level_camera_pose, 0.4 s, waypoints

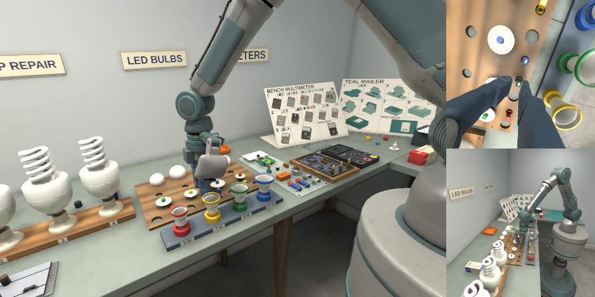R -73 338 538, 0 100 1, 48 1 -88, 18. Base. Camera 385, -2 37 93, 100 6 0
R482584384500600501548501412018 B500500500

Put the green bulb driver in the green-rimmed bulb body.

R482590384500600501548501412018
